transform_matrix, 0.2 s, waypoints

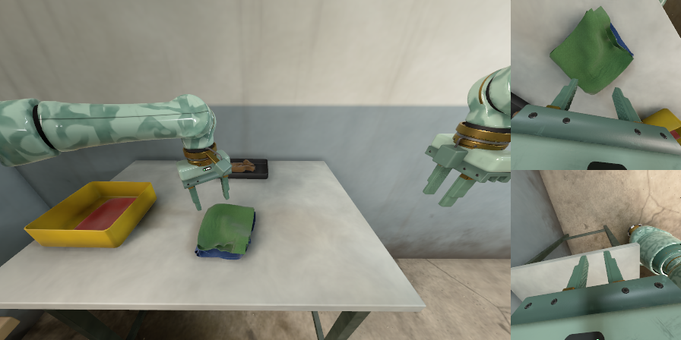R 513 -400 1003, 1 -1 -100, -100 0 -1, 29. L 564 112 946, 1 -5 -100, -50 86 -4, 64. Base. Head 0 32. Camera 226 0 1244, 85 0 -52, 0 -100 0
right matrix: 0.001 -1.000 0.007 0.513 -1.000 -0.001 -0.008 -0.400 0.008 -0.007 -1.000 1.003; gripper: 0.029
left matrix: -0.865 -0.502 0.011 0.564 -0.502 0.864 -0.045 0.112 0.013 -0.045 -0.999 0.946; gripper: 0.064
base: 0.000 0.000 0.000
head: 0.000 0.551

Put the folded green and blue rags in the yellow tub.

left matrix: -0.909 -0.416 0.014 0.560 -0.416 0.907 -0.064 0.115 0.014 -0.064 -0.998 0.941; gripper: 0.067
head: -0.002 0.551
